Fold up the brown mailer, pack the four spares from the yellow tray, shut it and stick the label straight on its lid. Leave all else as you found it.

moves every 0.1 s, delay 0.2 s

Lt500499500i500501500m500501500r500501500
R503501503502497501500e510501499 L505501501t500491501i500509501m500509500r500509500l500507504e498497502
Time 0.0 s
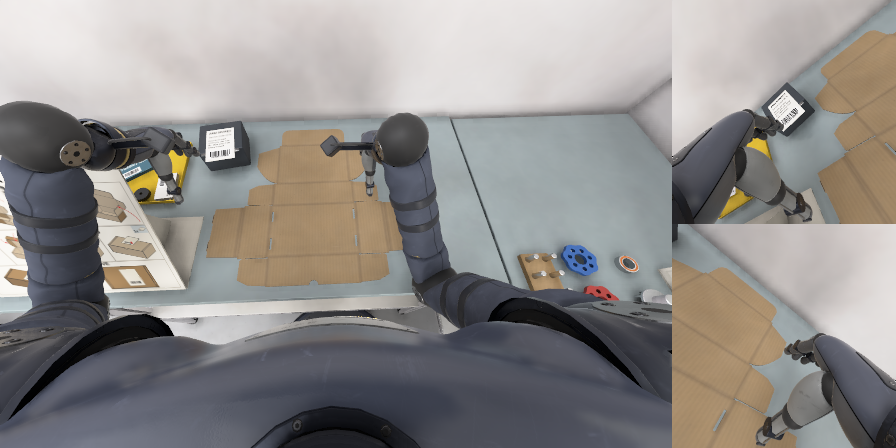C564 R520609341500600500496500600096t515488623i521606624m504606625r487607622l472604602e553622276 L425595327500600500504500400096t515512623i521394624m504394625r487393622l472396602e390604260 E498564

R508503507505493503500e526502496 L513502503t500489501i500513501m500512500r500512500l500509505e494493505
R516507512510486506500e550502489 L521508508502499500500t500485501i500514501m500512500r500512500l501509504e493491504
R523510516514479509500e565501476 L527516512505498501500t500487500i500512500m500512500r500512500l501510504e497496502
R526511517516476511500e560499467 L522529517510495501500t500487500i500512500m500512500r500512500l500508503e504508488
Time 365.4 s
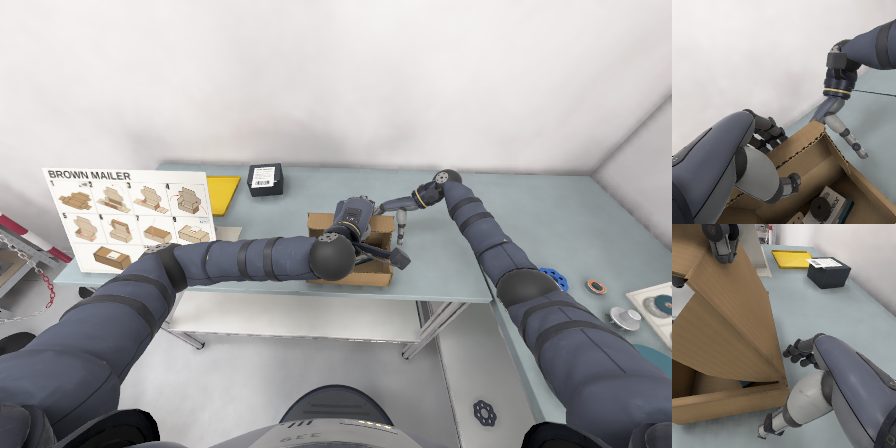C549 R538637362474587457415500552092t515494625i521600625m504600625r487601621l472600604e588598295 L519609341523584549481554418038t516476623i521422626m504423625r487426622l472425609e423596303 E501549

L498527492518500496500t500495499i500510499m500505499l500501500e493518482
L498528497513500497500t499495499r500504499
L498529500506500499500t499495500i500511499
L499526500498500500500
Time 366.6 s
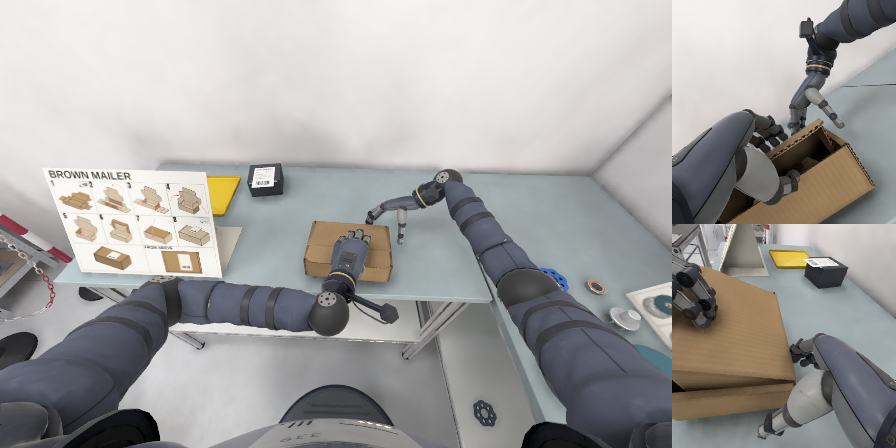C549 R538637363474587458416500554093t515494625i517604624m504600625r487601621l472600604e588598296 L518626333522586546480550416046t516477623i521416626m504416626r487419622l472422609e421603297 E501549

Ri505494502 L497512498480500505500i500501500r500501500e504495506
Ri504494501 L498515498484500504500i500502500m500503500e503498503
R500500500 L499515498489500503500t500498500e502500501
R502498507 L499511499t500497500i500502500r500501500
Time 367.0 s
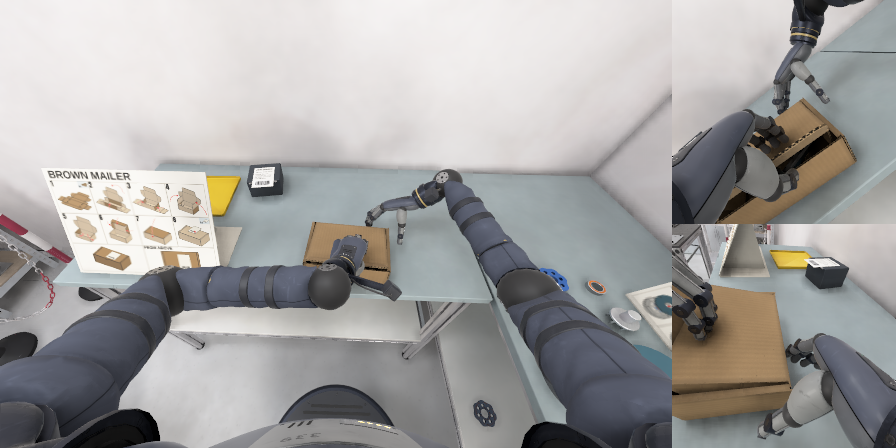C549 R538637362474587458415500553091t515494625i522600626m504600625r487601621l472600604e588598295 L516630329515598516476519405039t516472623i521420626m504416625r487420622l473420609e423601299 E501549

R507496513 L499509500t500496499i500502499m500505500
R518491512i499501500 Lr500501500
R530486508i497504500 Lt500499500
R542481505 L500503500t500502501i500499500l499499500
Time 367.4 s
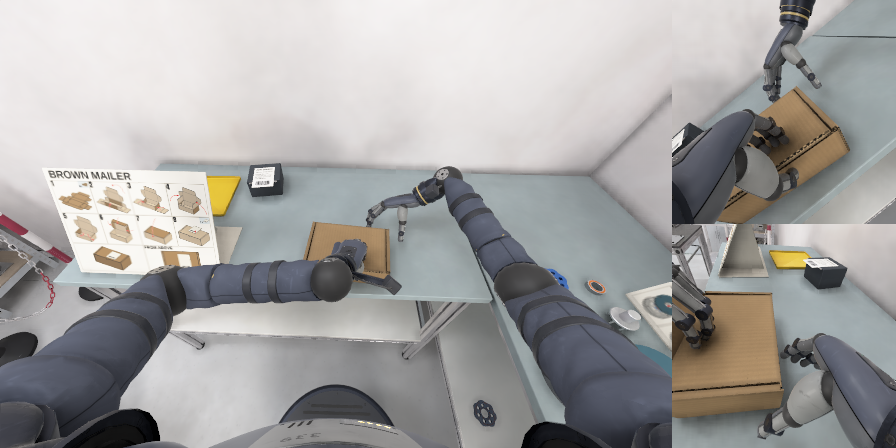C549 R542635366474587457415500552089t515494625i524596626m504600625r487601621l472600604e587594299 L516633329514598514476517404035t516470622i521422625m505416624r487421622l473420609e423601299 E501549

R547478503i498503500 L500500499t499504502i500498501m499504501
R544480501 L499491498497500500500
R535484501 L499482498t500503500i500498500
R521490501500500500500 L500482499
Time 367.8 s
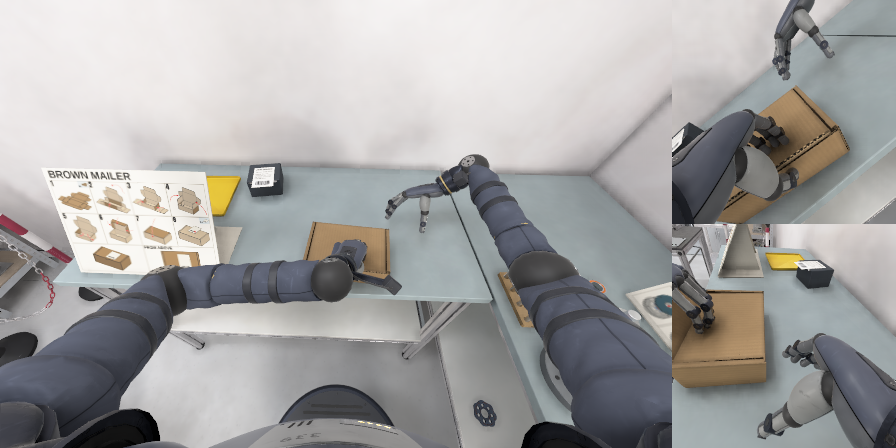C549 R558627368474587458415500552092t515494625i521600626m504600625r487601621l472600604e594588300 L516632329514598513476516404039t515473624i521421625m504417625r487421622l472419609e423601299 E501549

R508496500 L500487500t500501500
L500493500i500499500
Lt500499500
Li500501500
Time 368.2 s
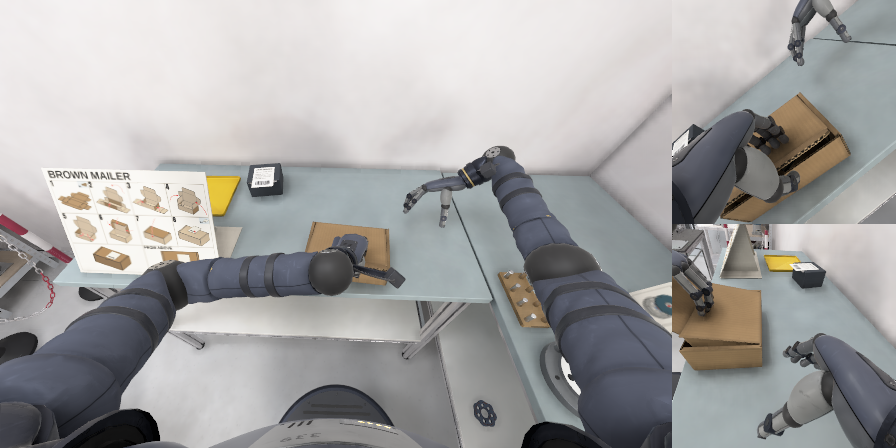C549 R566623368474587458415500552092t515494625i521601626m504600625r487601621l472600604e596585300 L516625328514598511476514404042t515476624i521420625m504418625r487421622l472419609e424599301 E501549

hold
Li500500501l500499500
L499499501499501500500t499509502i500493502m500496501r500494501l500494499
L499498503499502500500t499525502i500486501m500485501r500483501l500487497
L500496506498503501500t500530500i500478498m500482500r500478500l500480494
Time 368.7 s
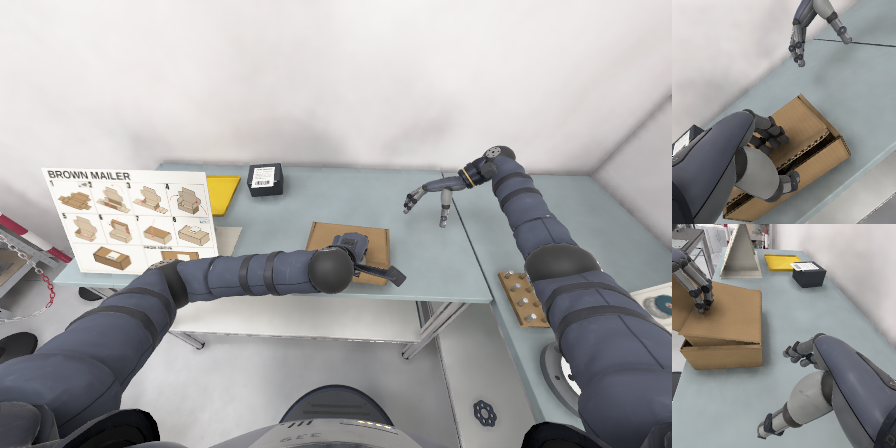C549 R566624368474587458415500552092t515494625i521601626m504600625r487601621l472600604e595585300 L516624328514598511475514404049t515480625i521416627m504416626r487418622l472415609e424599301 E501549

L500494507498505501500t500530496i500484498m501480499r500479499
R499502500500501500500 L499492507498506500500t501522495i500489498m501484498
R496505499500502500500 L499490506499505500500t500515495i500495499m501488498l500496498e494489506
R488514496500504500500 L498486504t500508497m500498500
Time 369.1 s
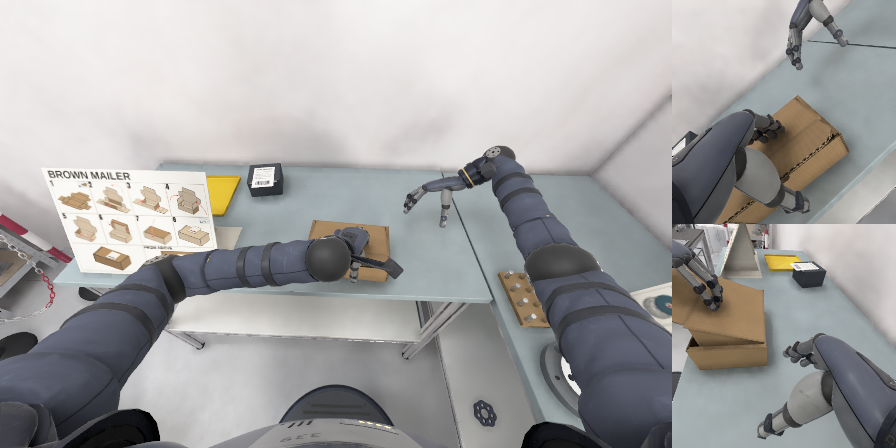C549 R566624367474587458415500553092t515494625i521601626m504600625r487601621l472600604e596586300 L516622330513599508469511406096t515512623i521396625m504394625r487395622l472398603e422596303 E501549

R480522495500507500500e504520485 L498483502501501499500m500503501
R472522495500506500500 L499480503502501499500t500497501
R465516496500504500500 L499478505502500499500t500494502
R459512497 L499477509502500499500t500493503
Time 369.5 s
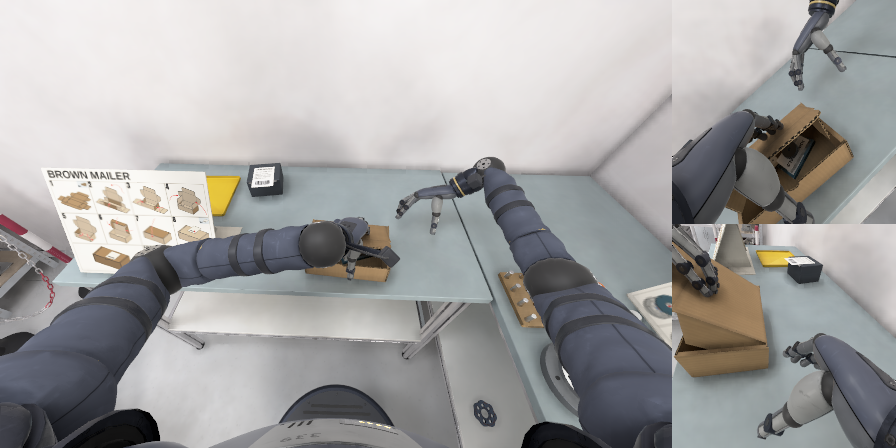C549 R555632366470587460420500560092t515494625i521601626m504600625r487601621l472600604e596593295 L515613333514599509467513407096t515518621i521394624m504393625r487394622l472396602e421592305 E501549

R459510498 L500475513503500499500
R467507499 L501474515503500499500
R479505499 L501471517504500499500
R490502499 L502467519506500498500e501481509
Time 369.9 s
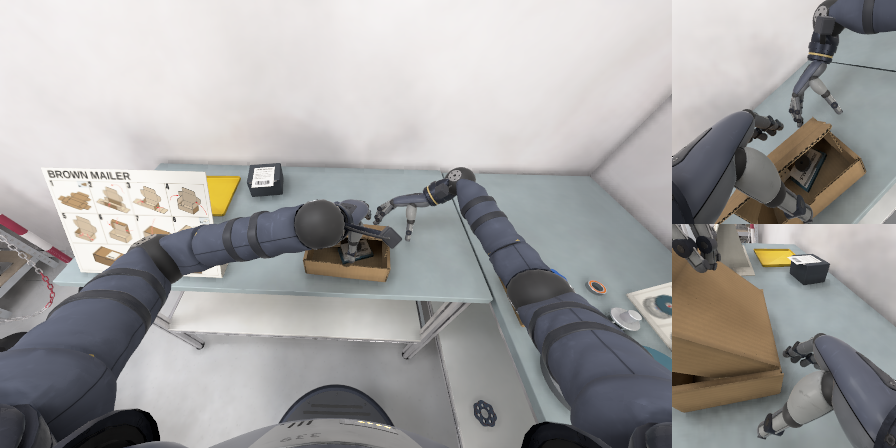C549 R541636365470587460420500560092t515494625i521601626m504600625r487601621l472600604e590598294 L515603338516598513467517407096t515513623i521394624m504393626r487394622l472396602e423587308 E501549

L503463519508500497500e501480509
L503459516510500496500e503482508
R500500500 L503457513510500496500e504482508
L503460510509500497500
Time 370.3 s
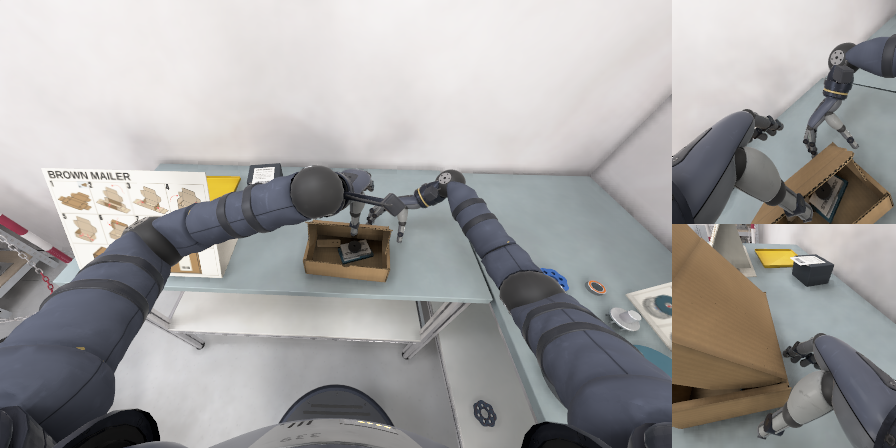C549 R538637365470587460420500561092t515494625i521601626m504600625r487601621l472600604e589599294 L517585347520594526468531411096t515512623i521394624m504393626r487394622l472396602e423579312 E501549

L503467507508500498500
L502479504505500498500
L501491501
L500498500
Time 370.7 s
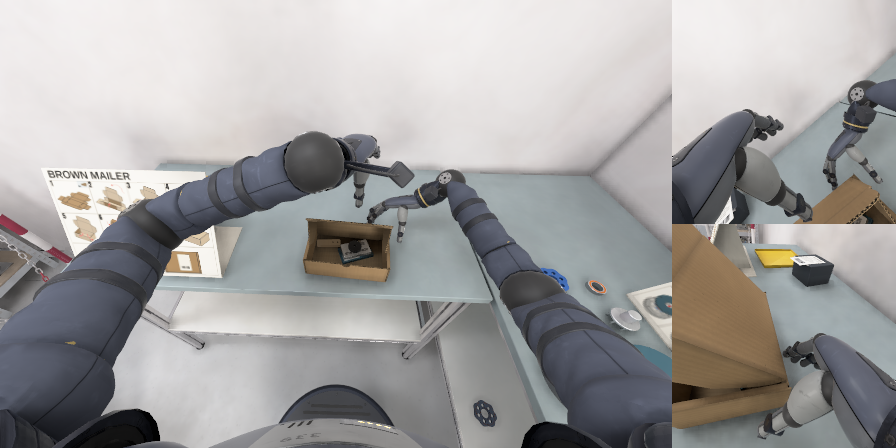C549 R538637365470587460420500561092t515494625i521601626m504600625r487601621l472600604e589599294 L518573350523591534469540414096t515512623i521394624m504393626r487394622l472396602e425573315 E501549

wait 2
Lm500502500
Li498500500m499518499r500508501l500502501
Li496500500m500544487r500538496l501520507
Li495501500m501557463r502563470l505551499
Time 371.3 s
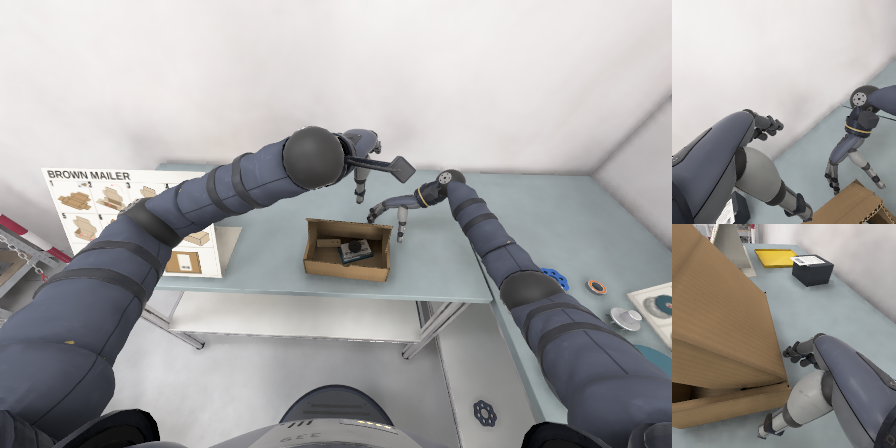C549 R538637365470587460420500561092t515494625i521601626m504600625r487601621l472600604e589599294 L518572350524591534469540414096t515512623i521394624m504395626r487394622l472396602e425573315 E501549

Lm502541455r503554450l507561471
Li498500500m502519467r502527451l504542452
Li499500500m501505486l501514460
Lm500502493r500500491l500499483
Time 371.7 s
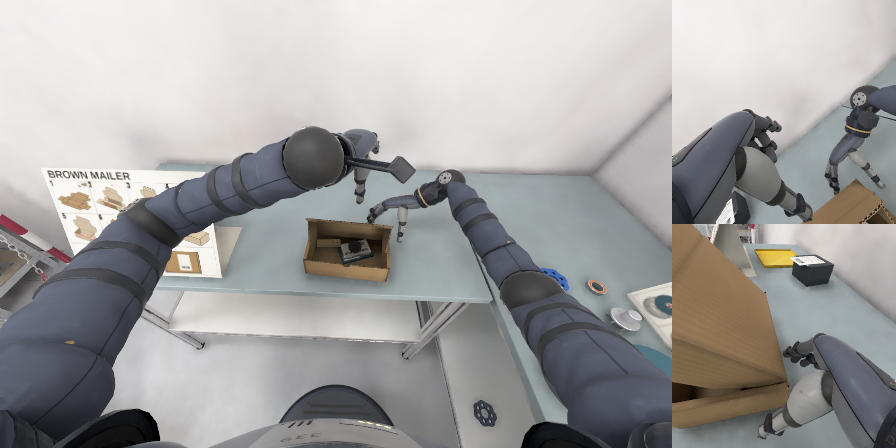C549 R538637365470587460420500561092t515494625i521601626m504600625r487601621l472600604e589599294 L518572350524591534469540414072t515512623i516395624m506455582r490460577l479462580e425573315 E501549

Lm500501495l501500497
R498499500 L500501499499499499500t500496501i500504501m500500496r500500498l501500496
R495498500 L500503497497499498500
R494498500500499500500 L499506494495498497500i500505501
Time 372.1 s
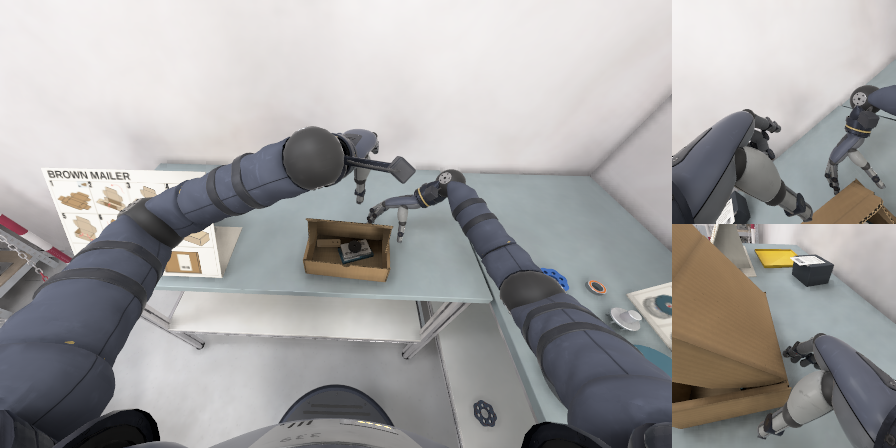C549 R538637365470587460421500561092t515494625i521601626m504600625r487601621l472600604e589599294 L518572350524591534470540414071t515512623i515395624m506457575r490460568l479461563e425573315 E501549

R495498498 L499508491492497495500t499493501i499508501
R497499497 L499510489490497494500
L499511488489496493500i500506500
L500512488489496493500t500497500i500504500
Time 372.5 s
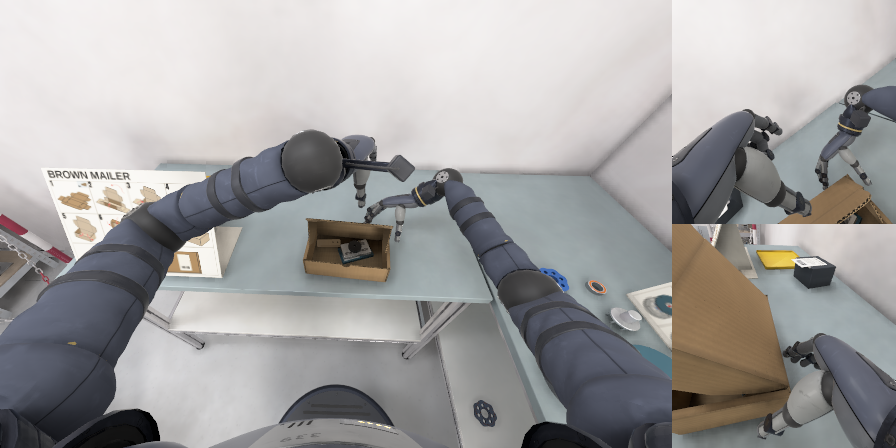C549 R536636364470587460420500560092t515494625i521601626m504600625r487601621l472600604e589599294 L518575346528592526475533409060t515505625i515403626m506456574r490460566l479461560e426577314 E501549

L500512489489496494500t500498500i500504500
L499511491490497496500t500498500i500504500
L499510493493499498500t500497500i500504500
L499510494495500499500i500504500e497504497
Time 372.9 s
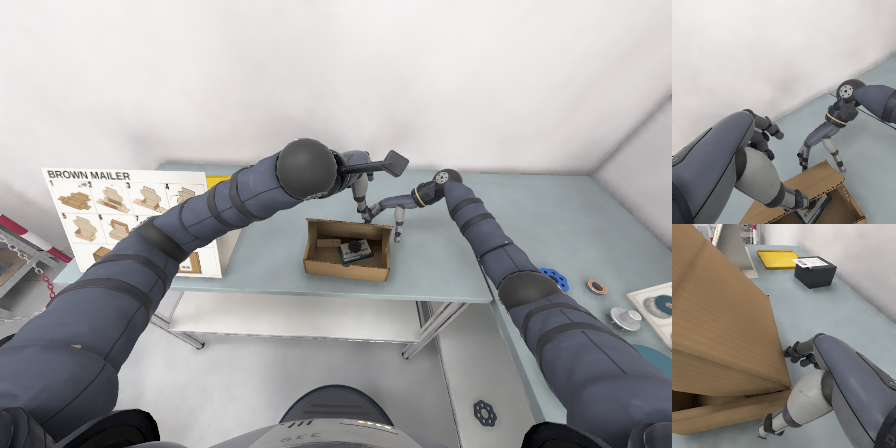C549 R536636364470587460420500560092t515494625i521601626m504600625r487601621l472600604e589599294 L518581341537592511484518403052t515501625i515410626m506456574r490460566l479461560e426582312 E501549

L499510495496500500500i500504500e497503498
L499510495496499500500t500498500i500504500e499504498
L500510496496500501500i500504500
L500508497t500498500i500504500
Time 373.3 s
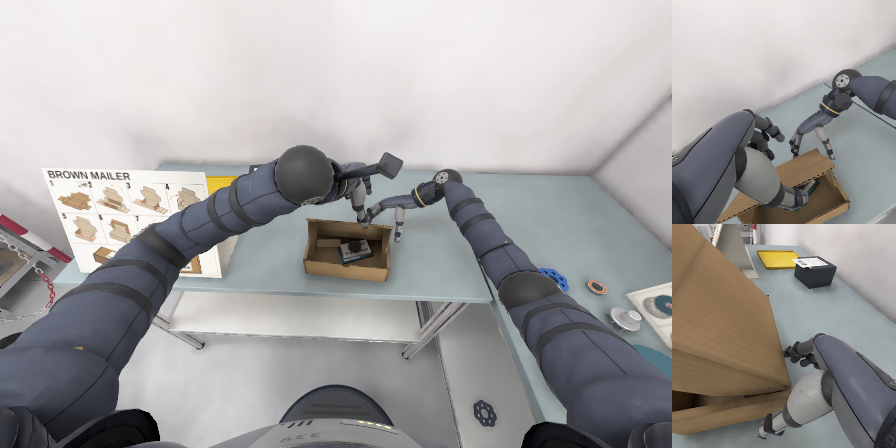C549 R536636364470587460420500560092t515494625i521601626m504600625r487601621l472600604e589599294 L517586338537593505485512402047t515498625i515415626m506456574r490460566l479461560e425585310 E501549

L500505498499500500500t500498500i500504500
Li500505500
L500501499499500500500t500498500i500505500
Lt500498500i500505500
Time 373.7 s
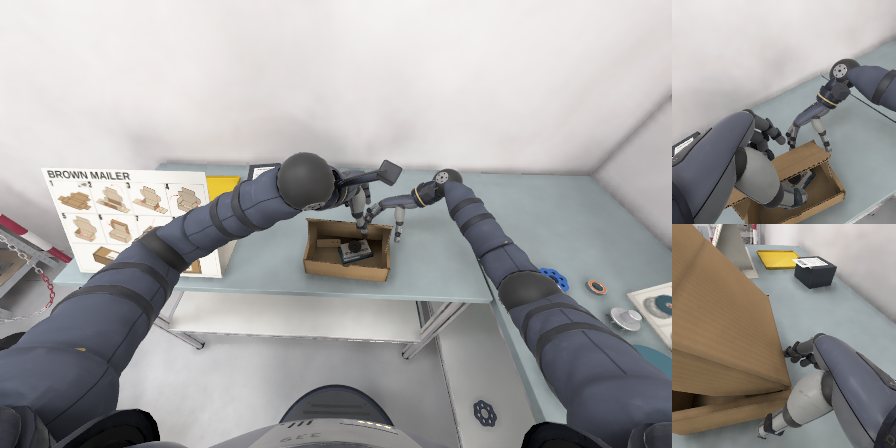C549 R536636364470587460420500560092t515494625i521601626m504600625r487601621l472600604e589599294 L517588337537593503484509402042t515496625i515420626m506456574r490460566l479461560e425586310 E501549

L500500500i500505500
Lt500498500i500505500
Lt500498500i500506500
Lt500497500i500506500
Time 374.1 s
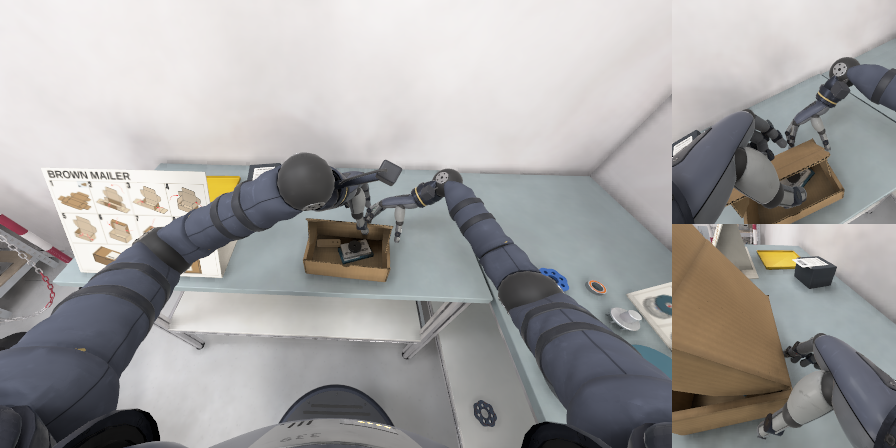C549 R536636364470587460420500560092t515494625i521601626m504600625r487601621l472600604e589599294 L517588337537593502484508402037t515494625i515426626m506457574r490460566l479461560e425586310 E501549

Li500506500
Lt500497500i500506500
Lt500497500i500506500
Lt500496500i500506500
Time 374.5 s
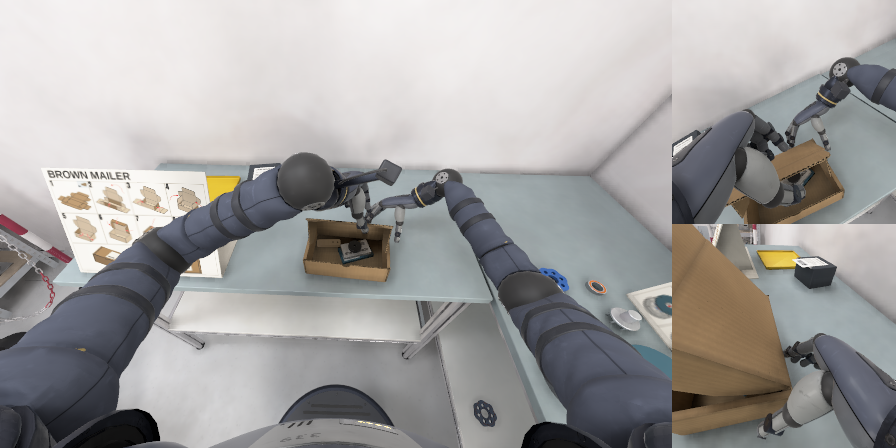C549 R536636364470587460420500560092t515494625i521601626m504600625r487601621l472600604e589599294 L517588337537593502484508402031t515491625i515433626m506457574r490460566l479461560e425586310 E501549

Lt500495500i500506500
Lt500494500i500507500
Lt500494500i501507500
Lt500493500i501507500
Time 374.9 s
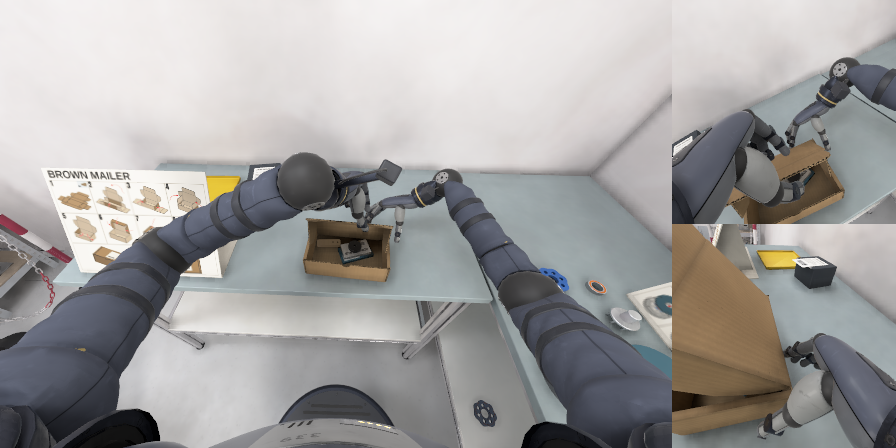C549 R536636364470587460420500560092t515494625i521601626m504600625r487601621l472600604e589599294 L517588337537593502484508402024t515486625i515439626m506457574r490460566l479461560e425586310 E501549

Lt500493499i501507499
Lt500493499
Lt500493500
hold
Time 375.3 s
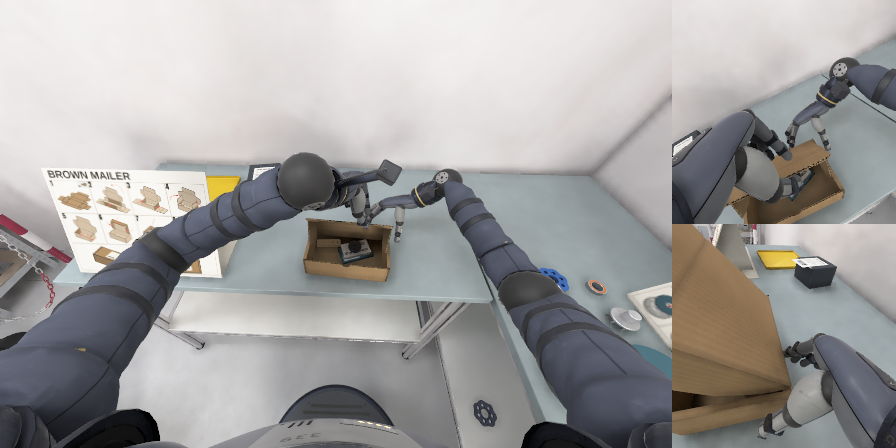C549 R536636364470587460420500560092t515494625i521601626m504600625r487601621l472600604e589599294 L517588337537593502484508402011t515478624i517447626m506457574r490460566l479461560e425586310 E501549

Lt500495500
Lt500494500
Lt500493500
Lt500494500
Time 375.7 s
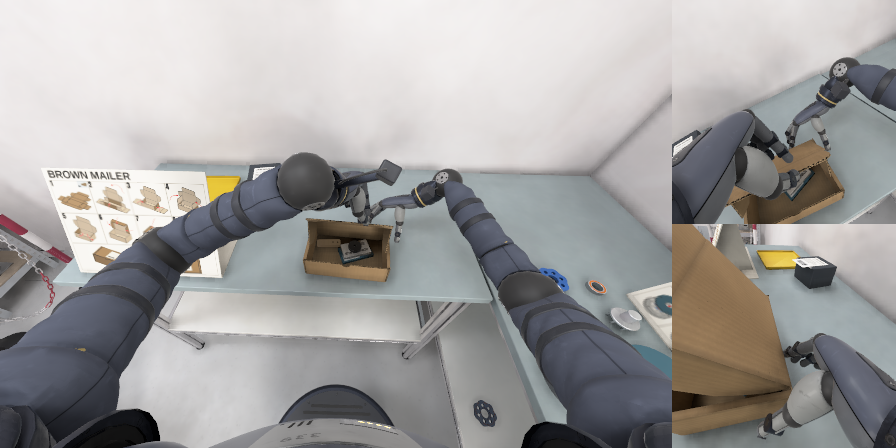C549 R536636364470587460420500560092t515494625i521601626m504600625r487601621l472600604e589599294 L517588337537593502484508402003t515471624i517449625m506457574r490460566l479461560e425586310 E501549

Lt500494500
Lt500494500i500499501
Lt500494500
Lt500494500
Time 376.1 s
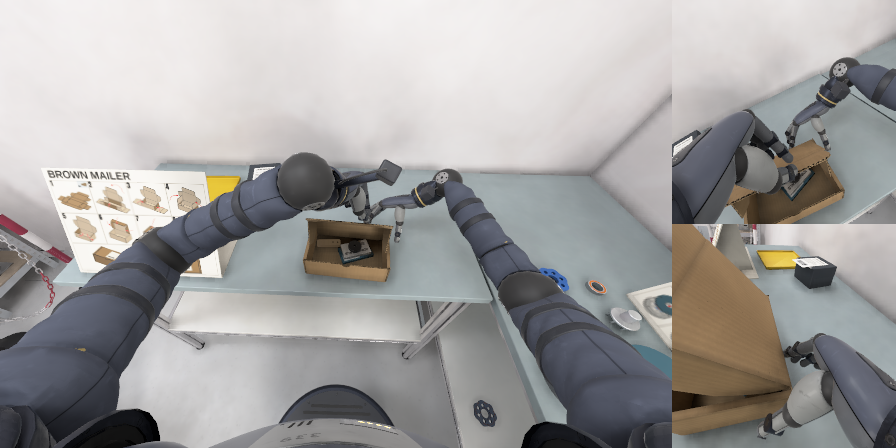C549 R536636364470587460420500560092t515494625i521601626m504600625r487601621l472600604e589599294 L517588337537593502484508402000t515464625i517449625m506457574r490460566l479461560e425586310 E501549

Lt500496499i501505499
Lt501482493i503520492m500500498r500500498l500499498
Lt504468484i507534482m500500497r500500497l501500497
Lt501485494i502514494m500500497l501499497
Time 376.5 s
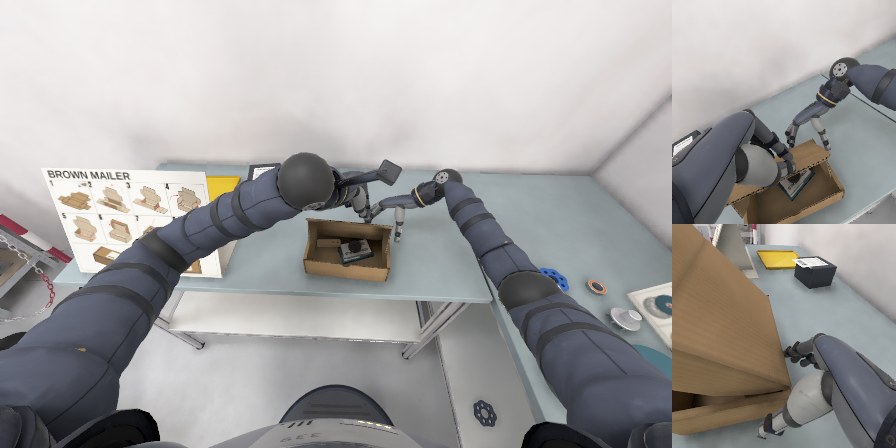C549 R536636364470587460420500560092t515494625i521601626m504600625r487601621l472600604e589599294 L517588337537593502484508402000t515460625i517448626m506457574r490460566l479461560e425586310 E501549

Lt501497499i499499500m500500497r500500497l501499497
Lt502498499i500498500m500500497r500499498l500499498
Lt501496499i499502499
L500502499r500499499
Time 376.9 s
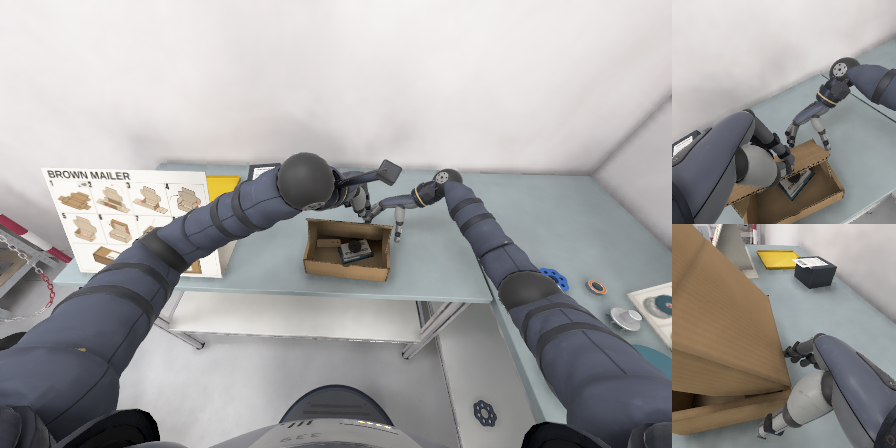C549 R536636364470587460420500560092t515494625i521601626m504600625r487601621l472600604e589599294 L517588337537593502484508402000t514459624i518448626m506456570r490460562l479460556e425586310 E501549

L499505498
L498508495501500500500
L498510490503500500500
L498512487505500499500t501496498
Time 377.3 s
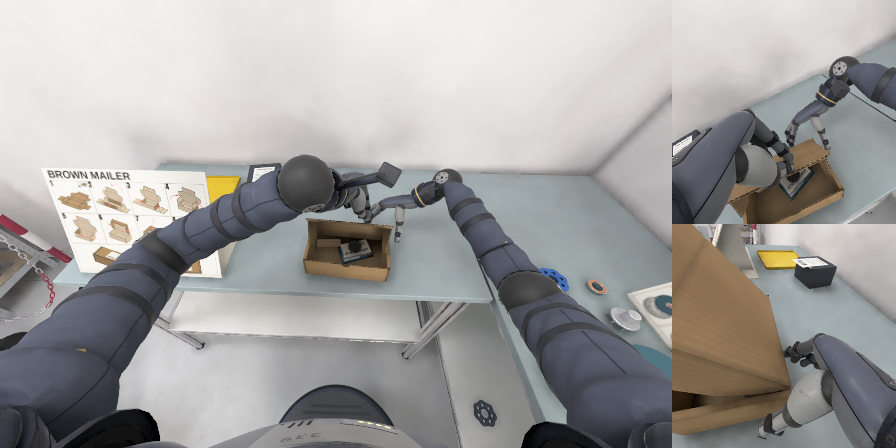C549 R536636364470587460420500560092t515494625i521601626m504600625r487601621l472600604e589599294 L517590336537593502484509402000t514459624i518448626m506457569r490459561l479460555e424587309 E501549

L498514485506500499500
L498514484507500499500
L499515485508500499500t501497499
L499516486508500499500
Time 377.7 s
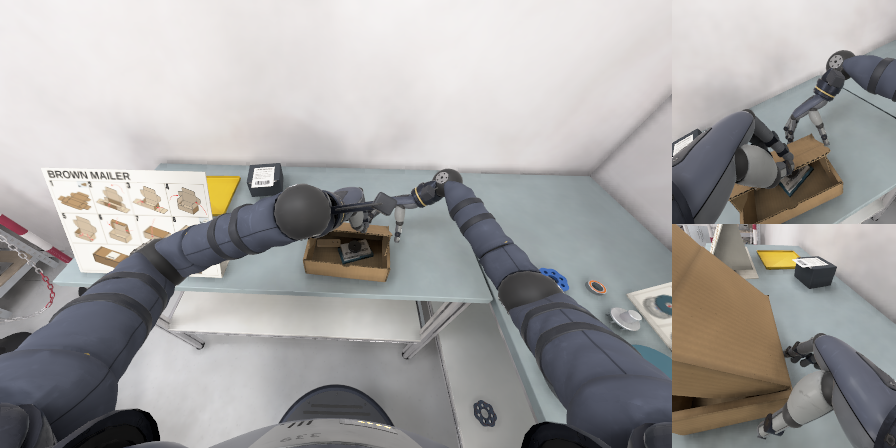C549 R536636364470587460420500560092t515494625i521601626m504600625r487601621l472600604e589599294 L516595331538592510484517403000t514459624i518448626m506457569r490459561l479460555e421592305 E501549

L498517486508500498500
L498517487508500498500
L498517488508500499500e491511487
L499517490508500499500e492509488
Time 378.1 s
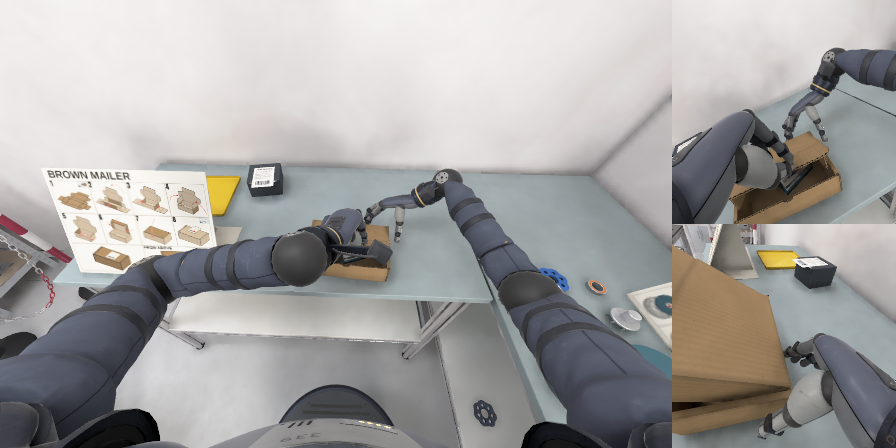C549 R536636364470587460420500560092t515494625i521601626m504600625r487601621l472600604e588599294 L516602325540589521485529405000t514459624i518448626m506457569r490459561l479460555e417599299 E501549

L499515491507500499500
L499511494505500499500i501503499
L500507497503500499500
L500506499505500499500
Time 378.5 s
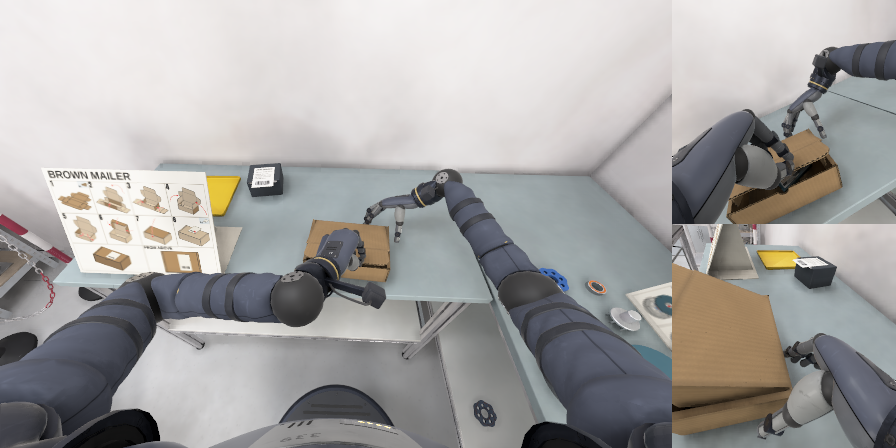C549 R536636364470587460420500560092t515494625i521601626m504600625r487601621l472600604e589599294 L515609321541586531486540409000t514459624i518448626m506457569r490459561l479460555e415603294 E501549

L500506500509500499500t501497499i500503499
L500507501511500499500
L500508501512500498500
L500507501511500498500
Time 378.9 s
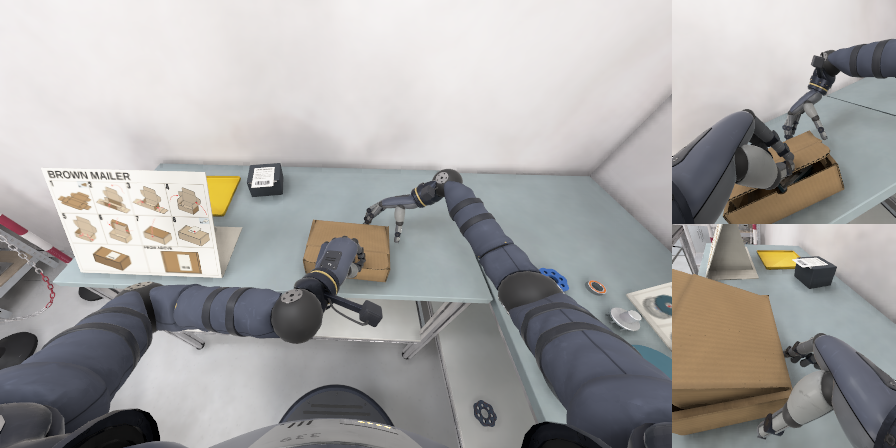C549 R536636364470587460420500560092t515494625i521601626m504600625r487601621l472600604e589599294 L515612321543580542486551415000t514459624i518448626m506457569r490459561l479460555e413605290 E501549

L500505501507500499500
L500503500504500499500
hold
hold
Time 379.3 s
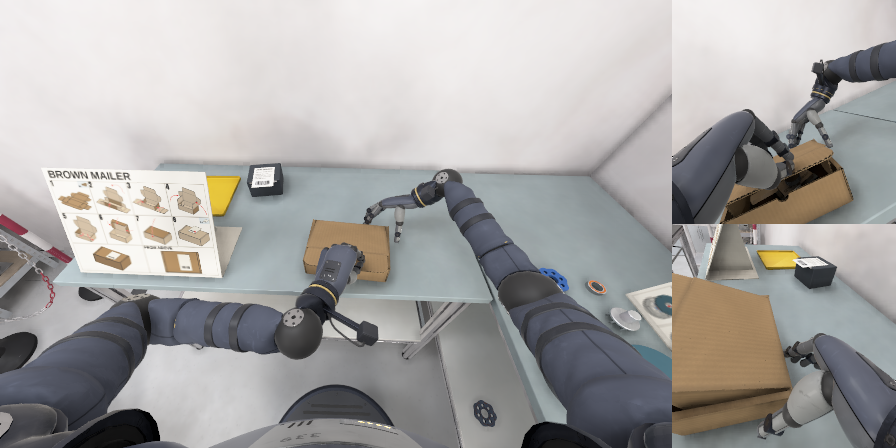C549 R536636364470587460420500560092t515494625i521601626m504600625r487601621l472600604e589599294 L515614322544574550487561422000t514459624i518448626m506457569r490459561l479460555e411608287 E501549

hold
hold
L502499501
Lt500500499i500500499m500500501r500500501l500500501
L502502501500500501500t500505500i499495501m500500504r500500502l500501502e503498504
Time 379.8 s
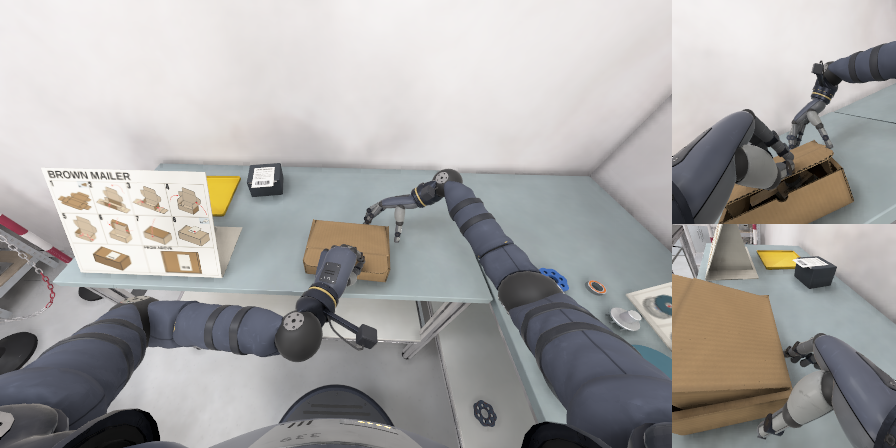C549 R536636364470587460420500560092t515494625i521601626m504600625r487601621l472600604e589599294 L516614322544574551488561422000t514459624i518448626m506457569r490459561l479460555e411608287 E501549

L501504501500499502500t500508500i499492501m500500505r500499503l500501504
L501504502499499502500t501510501i499490501r500500503l501501503
L501504502499500502500i499494500m500500502
L501504501499500502500t501509501i499494499m500500501
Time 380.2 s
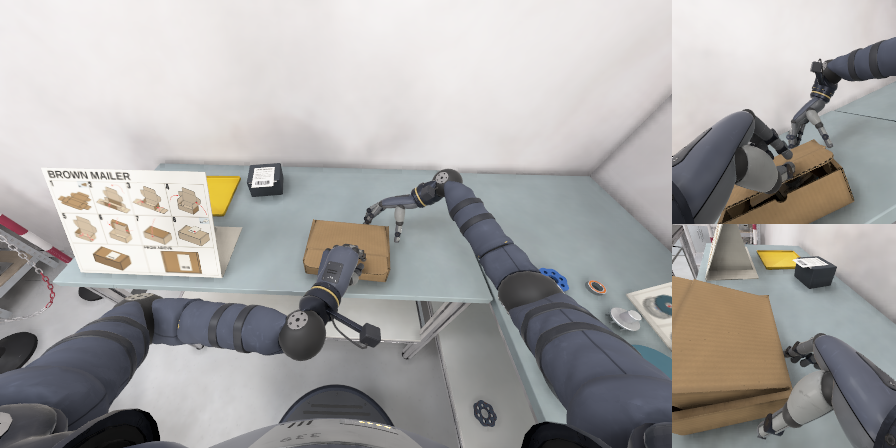C549 R536636364470587460420500560092t515494625i521601626m504600625r487601621l472600604e589599294 L516615323542575551487561422001t514465623i517441626m506457573r490459564l478461559e413608288 E501549

L501504501499500502500t501507501r500501501l500500501
L501504502500499502500t501508501i499495500
L501504503500499502500t501507500i499495500r500501501
L501505502t501507500i499495500r500500501
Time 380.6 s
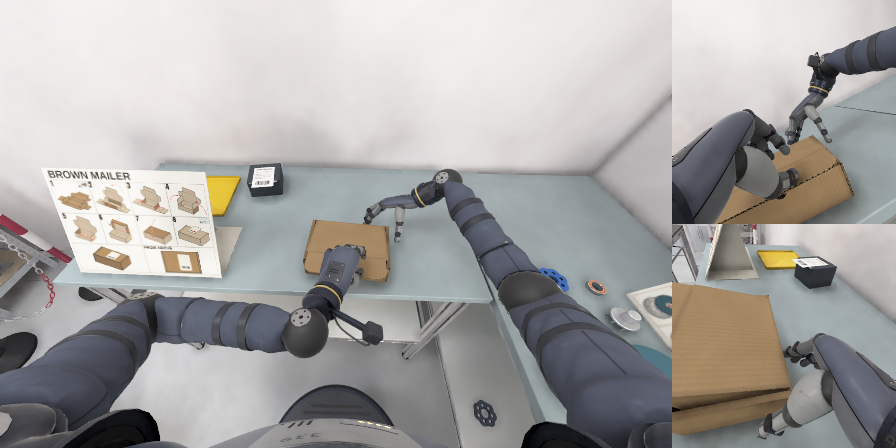C549 R536636364470587460420500560092t515494625i521601626m504600625r487601621l472600604e589599294 L516617324540577551486560421012t515473624i516435626m506457574r490460565l479461560e414608288 E501549

L500505502500500502500t500506500i499496500
L500506502500500502500t500505500i499496500
L501507502500500502500t499506500i499495500
L501507502500500502500
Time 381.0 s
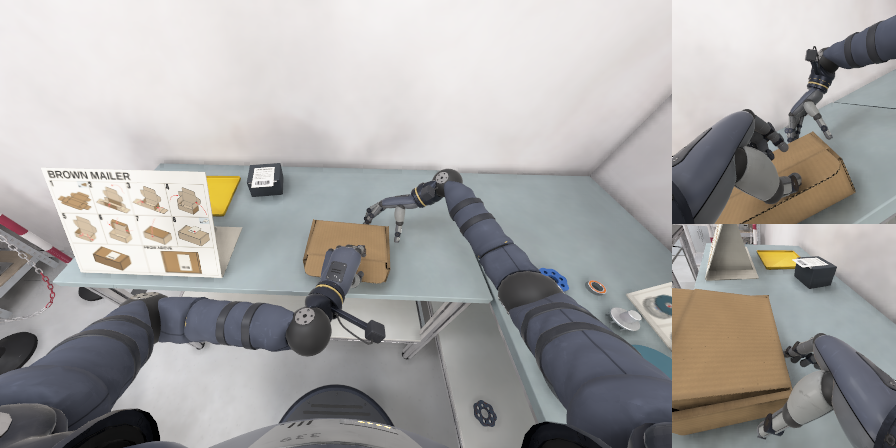C549 R536636364470587460420500560092t515494625i521601626m504600625r487601621l472600604e589599294 L517620325537578550484559421022t516480624i515429626m506457574r490460566l479461560e414608288 E501549

L501507502t499506500i500495500
L501507502500499501500i500496500
L501507502501499502500t500506500i500495500
L501507502501500502500e501499503
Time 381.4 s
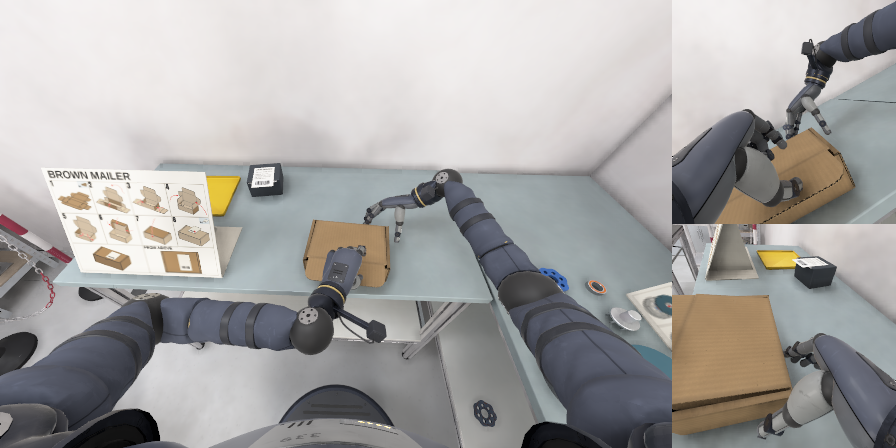C549 R536636364470587460420500560092t515494625i521601626m504600625r487601621l472600604e589599294 L517623326535579551483559421031t515486624i515423626m506457574r490460566l479461560e415609288 E501549

L501507502t500506500i500496500
L501508503502499501500
L501510503504499502500t499506500i500496500
L501511503506498501500t499504500
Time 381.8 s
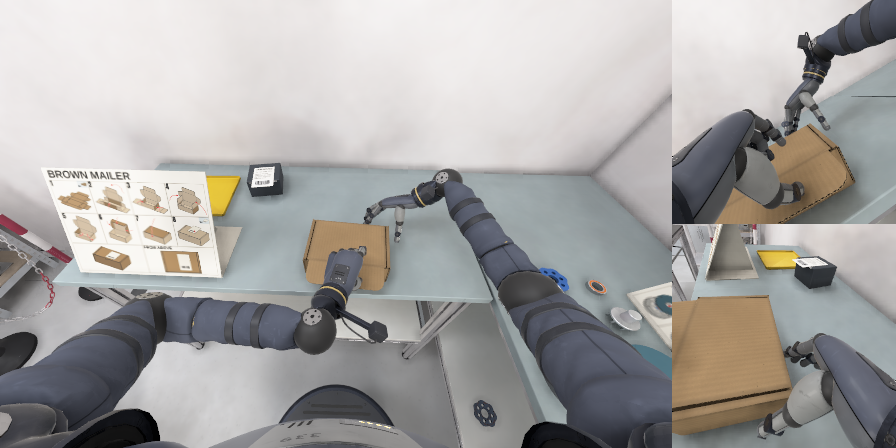C549 R536636364470587460420500560092t515494625i521601626m504600625r487601621l472600604e589599294 L517626327533578553482560422038t515491624i515419626m506457574r490460566l479461560e416609288 E501549

L501511505508498501500t499505500i500496500
L501510508509498501500
L501508511509498500500
L501504511508499499500
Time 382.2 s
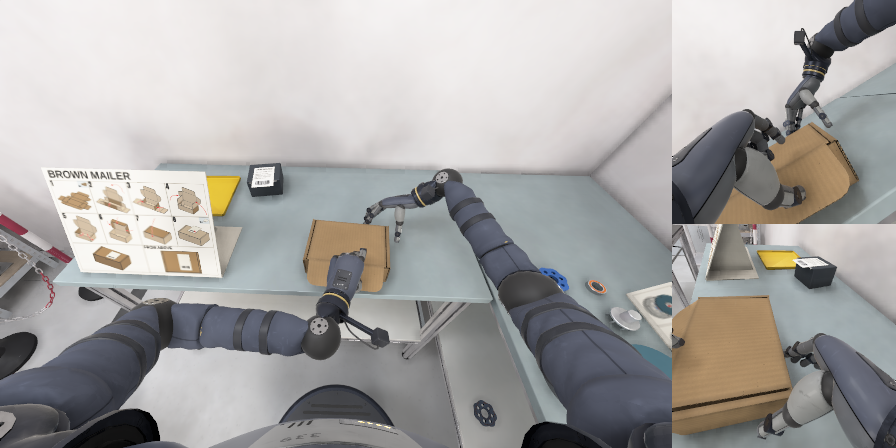C549 R536636364470587460420500560092t515494625i521601626m504600625r487601621l472600604e589599295 L518630329530573562483568428044t516495624i515415626m506457574r490460566l479461560e418611287 E501549

Ri500500499 L501500510507499499500t499500500
Lt499498500
Ri502497500 Lt498495500
Ri502498499 Lt498493500
